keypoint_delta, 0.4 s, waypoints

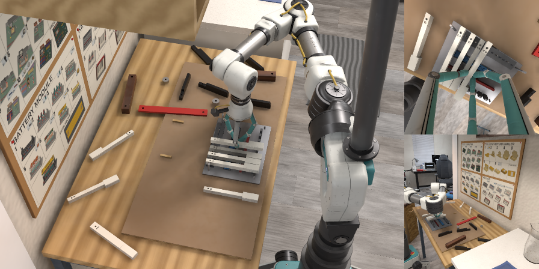R 102 1438 1168, 0 100 -1, 22 1 97, 8, tips 0 -14 198, 6 7 197, -6 7 197. Base. Camera 1513, -1 77 64, 100 1 0

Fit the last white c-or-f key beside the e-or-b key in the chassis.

R501503500500500509497500493t500510496i494493497m506493497 B500500500
